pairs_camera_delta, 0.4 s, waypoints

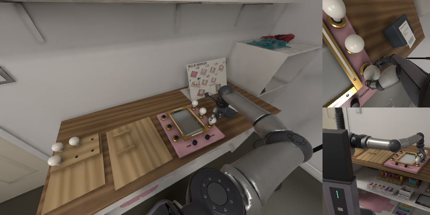R 323 72 671, -35 86 36, 74 2 67, 39, tips 12 14 104, 20 65 106, 5 65 105, -8 37 47. Base. Head -40 43. Camera 600, 0 -73 -68

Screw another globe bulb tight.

position x=-1 y=+1 z=-2 rotation rx=+0.2 ry=+44.6 rz=+41.6 grip=-14 thumb thumb_x=+4 thumb_y=+16 thumb_z=-3 index index_x=-1 index_y=-8 index_z=-1 middle middle_x=+0 middle_y=-8 middle_z=-2 ring ring_x=+0 ring_y=-1 ring_z=+0 | base forward=+0 left=-1 turn_left=+0.0
